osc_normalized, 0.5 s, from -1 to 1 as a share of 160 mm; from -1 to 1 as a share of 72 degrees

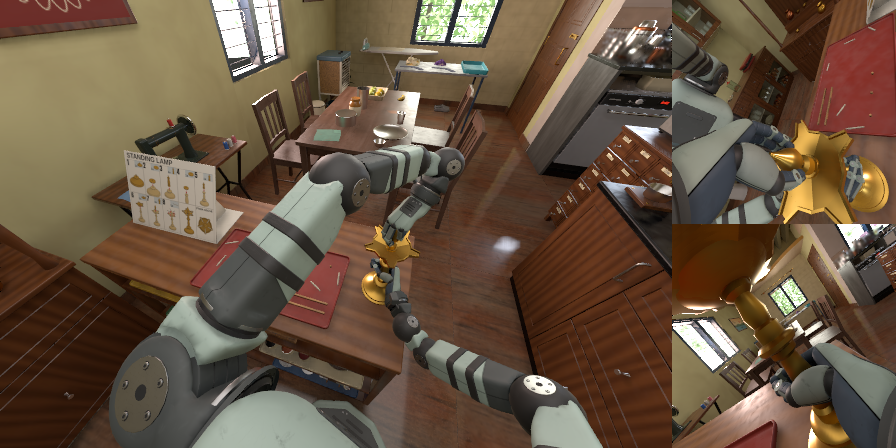R 524 161 955, 17 98 -2, 98 -17 2, 0, tips 12 40 102, 17 43 106, 4 37 103, -10 38 102. L 515 119 1116, 0 0 -100, 94 -33 0, 24, tips 12 -20 104, 20 -58 105, 4 -57 105, -9 -36 47. Base. Head 33 46. Camera 124 43 1548, 58 37 -72, 54 -84 0

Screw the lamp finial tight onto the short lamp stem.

[0.000, 0.002, -0.001, 0.000, 0.000, 0.000, 1.00, 0.000, 0.000, 0.000, 0.000, 0.000, 0.000, 0.000, 0.000, 0.000, 0.000, 0.000, 0.000, -0.001, 0.005, -0.010, 0.001, -0.001, 0.514, 0.04, 0.000, 0.060, 0.004, 0.001, -0.051, 0.001, -0.001, -0.052, 0.001, 0.000, 0.004, 0.018, 0.000, 0.000, 0.000, 0.000, 0.000]
